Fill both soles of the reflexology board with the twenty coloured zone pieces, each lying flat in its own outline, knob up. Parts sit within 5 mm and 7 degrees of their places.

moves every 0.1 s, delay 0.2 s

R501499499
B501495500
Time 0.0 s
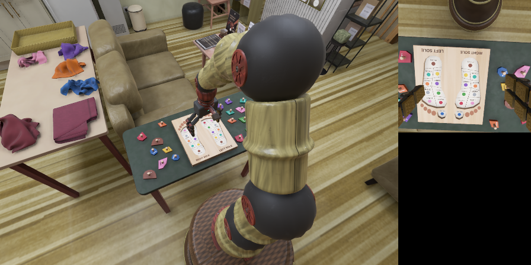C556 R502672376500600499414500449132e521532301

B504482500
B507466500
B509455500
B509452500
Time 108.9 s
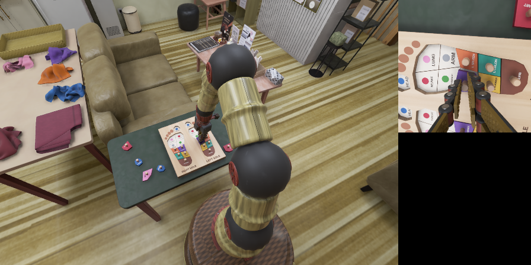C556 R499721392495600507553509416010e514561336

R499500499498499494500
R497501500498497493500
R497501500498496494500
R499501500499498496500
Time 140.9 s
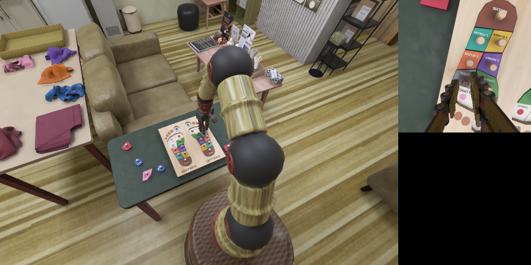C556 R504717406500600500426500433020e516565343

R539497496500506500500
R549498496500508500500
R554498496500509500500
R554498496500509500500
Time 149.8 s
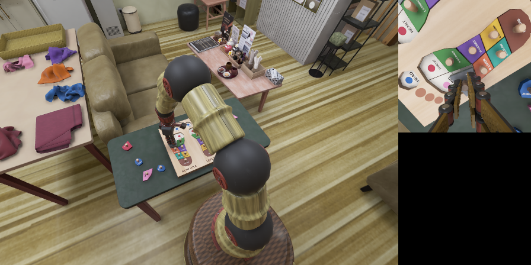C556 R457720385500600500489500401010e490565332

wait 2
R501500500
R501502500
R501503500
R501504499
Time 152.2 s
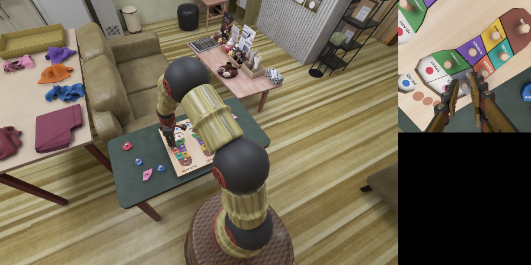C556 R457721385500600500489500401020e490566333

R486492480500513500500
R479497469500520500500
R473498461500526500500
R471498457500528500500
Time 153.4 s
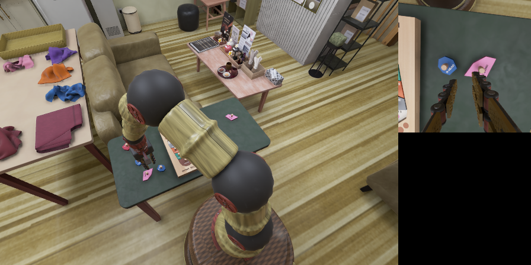C555 R429716345501600501413501451027e474560309

R499504496
R501502500
R501500500
hold
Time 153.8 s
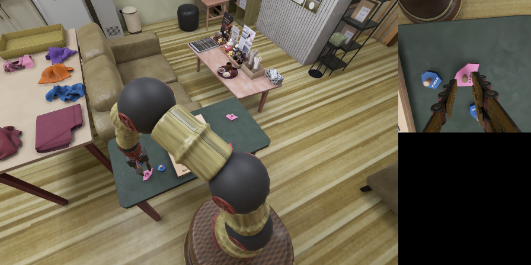C555 R426719341501600500409501459027e472561309

hold
R501498500500501500500
R501499500
R501505500500500500500
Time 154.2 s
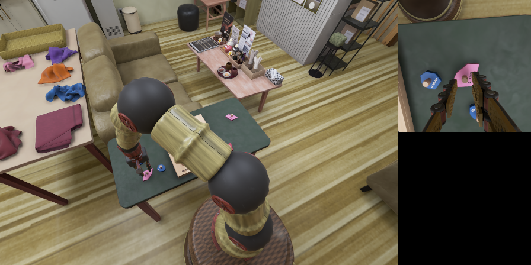C555 R426720341501600500409500459027e472561309

R502511499
R502515499
R501516500500500500493
R501512500
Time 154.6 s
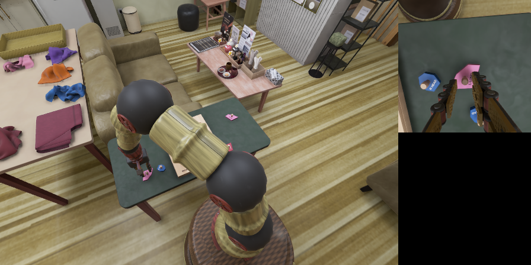C555 R426724341501600500408501460027e470564310

R502507499
R502502499
hold
hold
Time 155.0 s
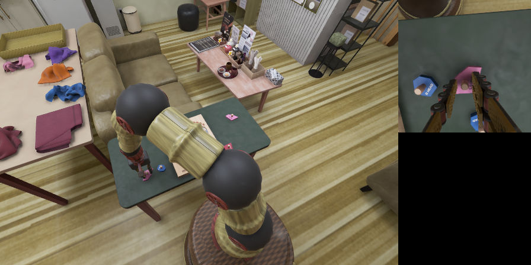C556 R426728341501600500408501460026e468567311

R501499500500500500486
hold
hold
hold
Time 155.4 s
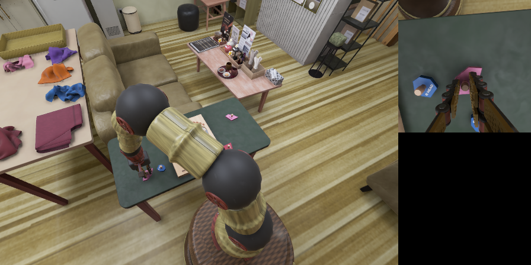C555 R426729341501600500408501460014e468567311

hold
hold
hold
hold
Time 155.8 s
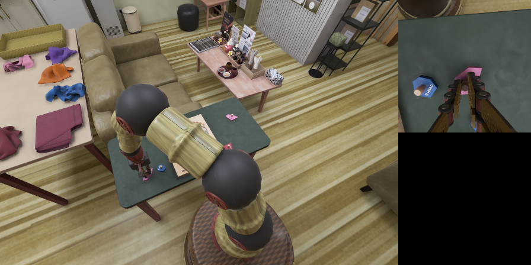C555 R426729341501600500408501460010e468568311

hold
hold
R505492504500497501500
R510485509500493501500
R519475518500487500500
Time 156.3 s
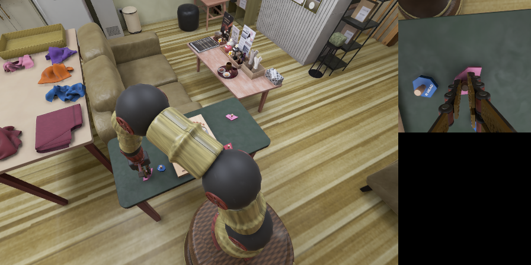C555 R426728341501600500409501459010e469567311

R528469526500482500500
R533467533500478500500
R536470536501476499500
R536479536501475499500
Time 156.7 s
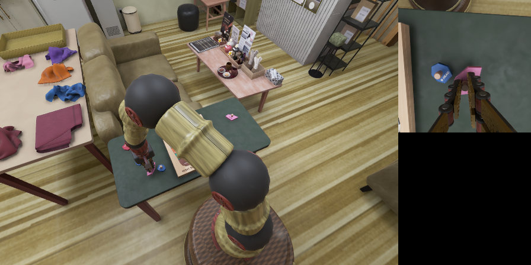C555 R435718350500600499419499442010e480559314

R536488536501474499500
R537495536500474499500
R537498537501474499500
R537499537501474500500
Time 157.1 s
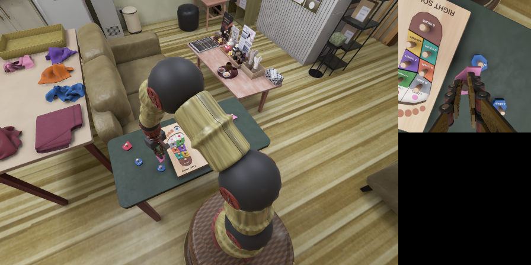C556 R447711363500600500441500419010e487556318

R537498537501474500500
R537498537501475499500
R537499537501475499500
R537499536501474499500
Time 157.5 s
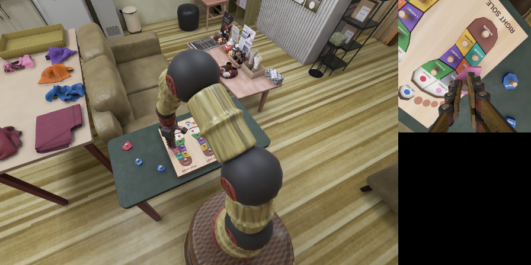C556 R463711380499600499479499402010e496557327

R537499536501474499500
R537498536501475499500
R537498537500475500500
R536499536500475500500
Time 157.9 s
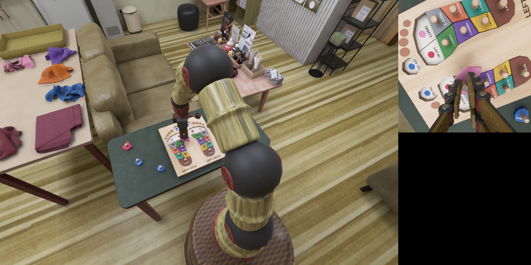C556 R476711393500600500512500401010e502559333

R534501534501475499500
R529505529501479499500
R522509521501484500500
R513513512501491500500
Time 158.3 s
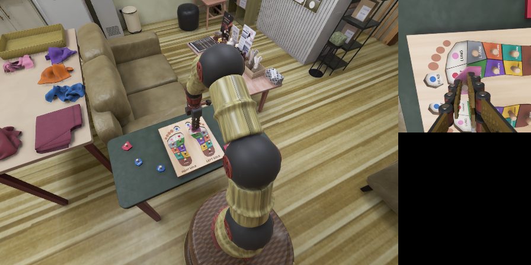C556 R490712409500600499546499411010e509564341

R505514505501496499500
R501512500501498499500
R499508498
R499503498
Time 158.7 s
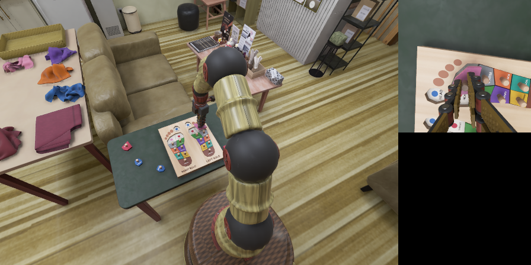C556 R496718415500600499560499420010e512570347

hold
hold
hold
hold
hold
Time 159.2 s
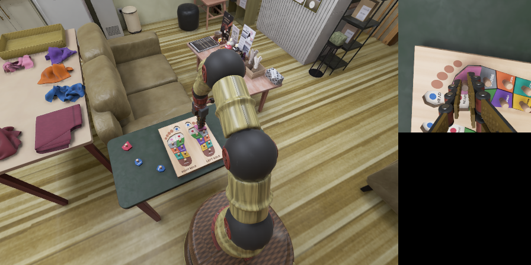C556 R496720415500600500560500420010e512571347

R499498499
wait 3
R500499498
R500500498500501500500
R500502498
R500503499
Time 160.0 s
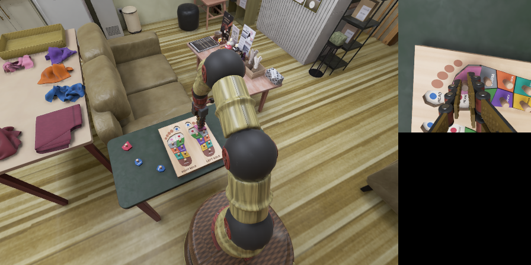C556 R496720415500600500560500420010e512571348

R500504499
R500504499
R501504499
R501503499
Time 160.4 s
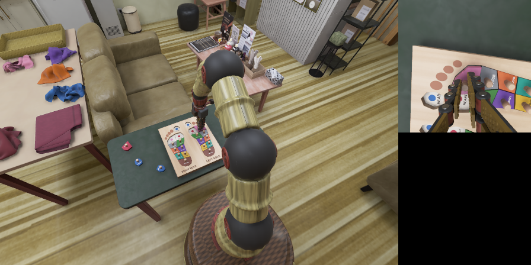C556 R496722415500600500559499419010e511572348

R500502499
hold
R500499499500500500510
hold
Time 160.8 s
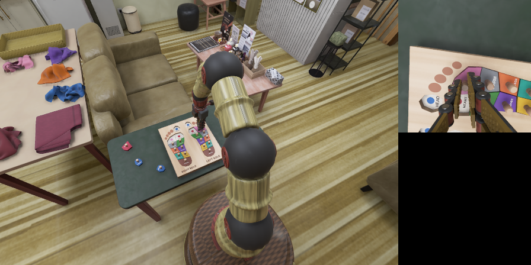C556 R496724415500600500559500420010e511573349

hold
hold
hold
hold
hold
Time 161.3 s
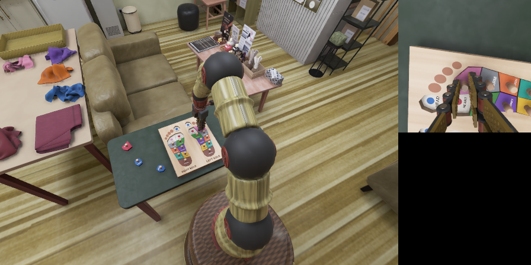C556 R496724415500600500559499419021e511573349

hold
R505492501500503500500
R512485505500507500500
R524479511501513500500
R534479516500519500507
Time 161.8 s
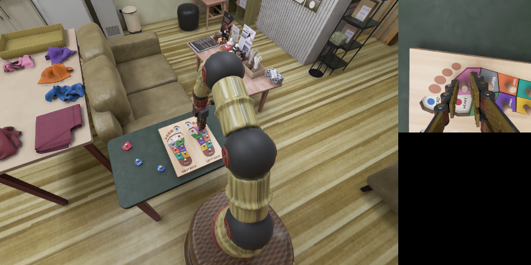C556 R499721416500600500556499417020e513572349

R542484521500523500500
R546491524500525500500
R547498523500526500500
R547498523500527500500
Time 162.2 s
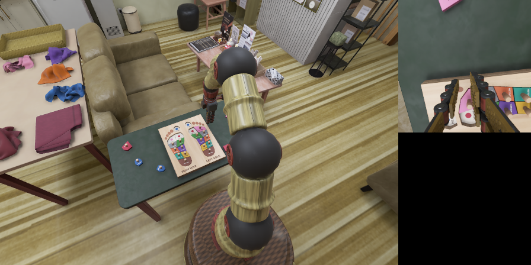C556 R512715424500600500532500405022e519570350

R546498523500527499500
R546498522501526499500
R545500522501525499500
R542502520501524499500
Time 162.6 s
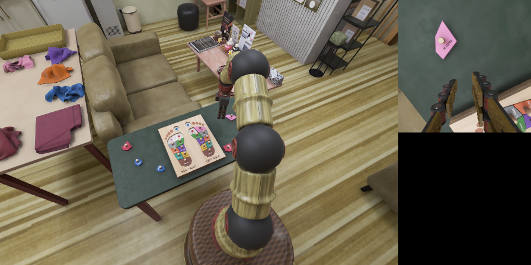C556 R531716434500600499494499400027e529575355

R533506516500519499500
R522507511500513499500
R511506505501507499500
R503503501
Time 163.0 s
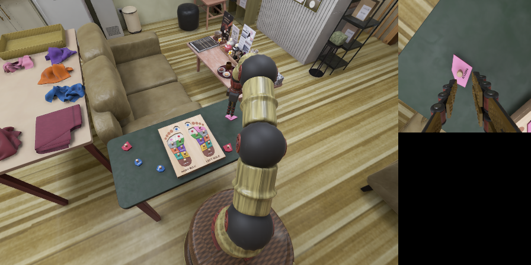C556 R547718442500600499463499407027e538582359

R500501498
hold
hold
hold
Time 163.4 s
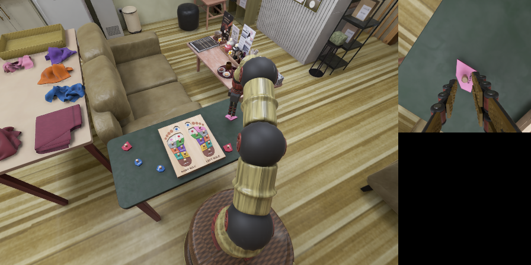C556 R549720443501600500460500408027e540585361

R500505499
R500511499
R499516498
R499515499500500500493
R499513498
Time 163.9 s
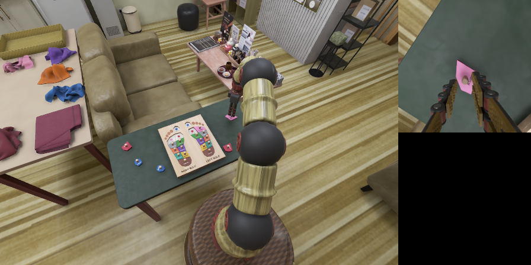C556 R549723443501600500460500408027e540587362

R500507498
R500502498
hold
hold
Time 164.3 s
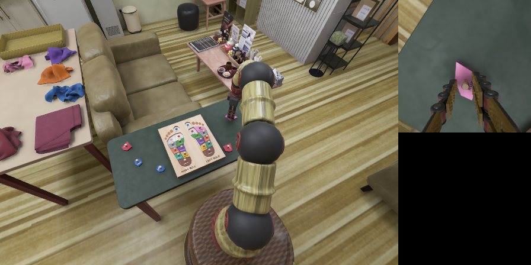C556 R549729443500600499460500408027e540590363

R500498499500500500487
hold
R500499499
hold
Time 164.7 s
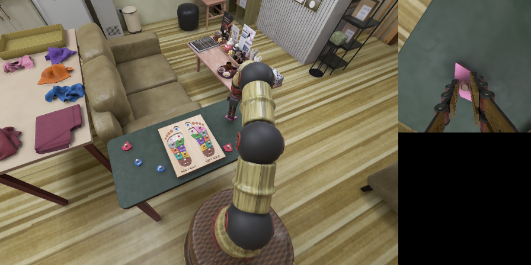C556 R549729443500600499460500408014e540591363

hold
hold
hold
hold
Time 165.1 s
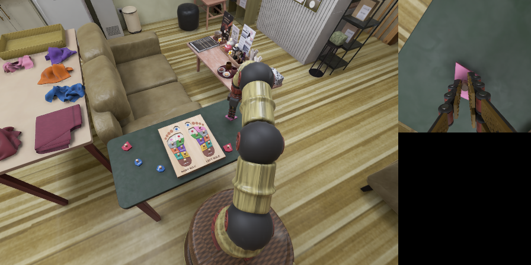C556 R549729443500600500460500408010e540591363

hold
R499499499500500500490
hold
hold
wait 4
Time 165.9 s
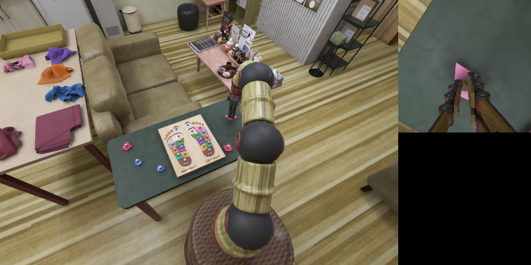C556 R549729443500600499460500408010e540591364

R495492496500498500500
R488485493500496500500
R477474488501492500500
R468468482500488500500
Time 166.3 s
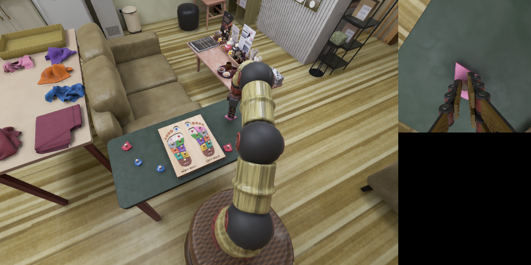C556 R546727442500600500462500407010e538588362

R461465479500485500500
R457469478499484500500
R455479477499484501500
R455488477499484501500
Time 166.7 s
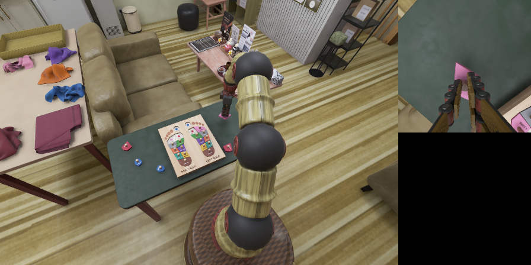C556 R532714435501600501481501402010e530575355

R456495477499483501500
R456497477500483500500
R456499476500483500500
R455497477500484501500
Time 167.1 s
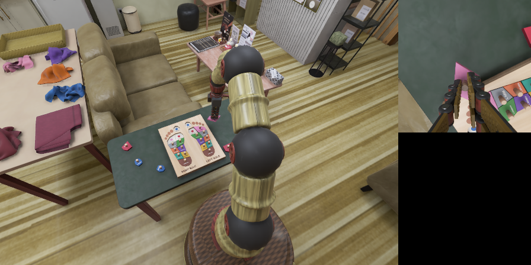C556 R514712425501600500505500400010e521569349

R456497477499484501500
R456498477499484500500
R456499477500483500500
R455498477500483501500
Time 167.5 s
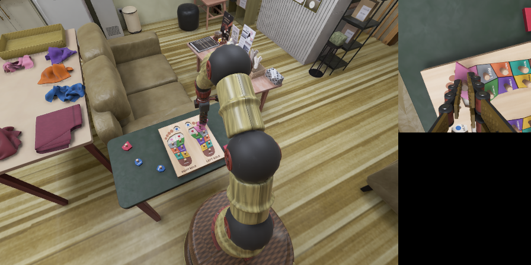C556 R498711417501600500526500403010e514567346

R456498477500484501500
R456498477500484501500
R457499477499484501500
R457500478499484501500
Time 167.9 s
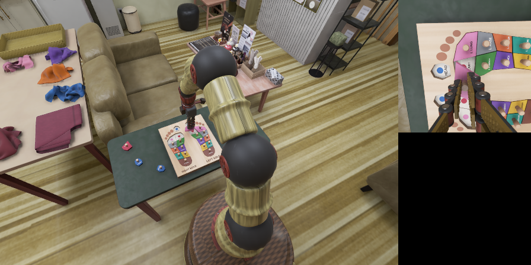C556 R480711408501600500548500412010e505565341

R458505479500484500500
R461510479500485500500
R469513483500488501500
R479513489500492501500
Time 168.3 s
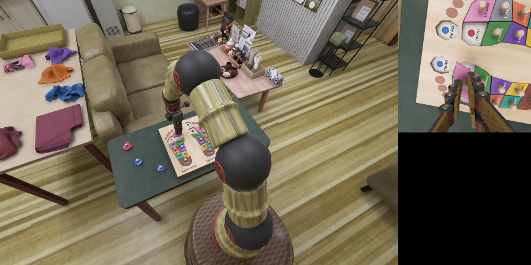C556 R462713399501600500567499426010e495565337

R491511494500496501500
R498508498
R501503500
hold
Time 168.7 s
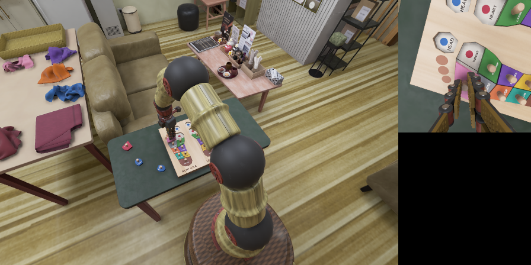C556 R454719395501600500574499433010e489569336

hold
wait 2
R502498500
R503498500
hold
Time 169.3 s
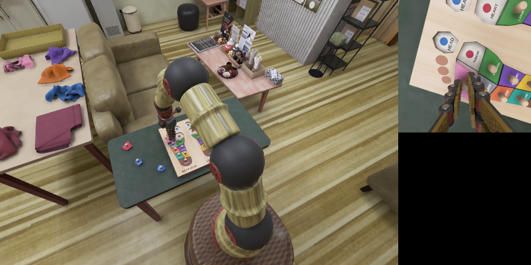C556 R454720395500600500574500433010e489569337

hold
hold
R501499500
R501501500500499500500
R501502500
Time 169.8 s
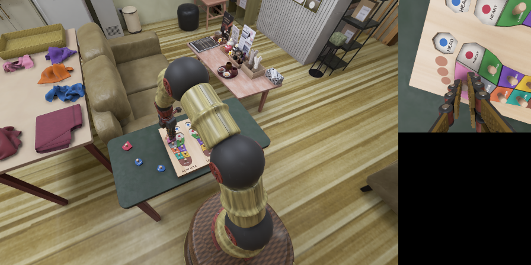C556 R454720395500600500574500433010e489569337

R501503500
R501504500
R501504499
R501504499
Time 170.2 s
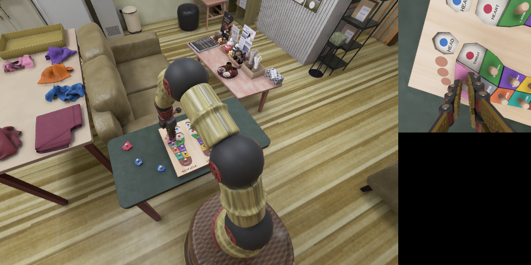C556 R454721395501600500575499434010e489570337

R501503499
R501502500
R501500500
R501499500500500500511
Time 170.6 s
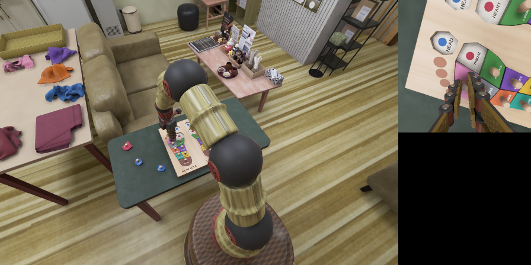C556 R454723395501600500575499434010e488572338

hold
hold
hold
hold
hold
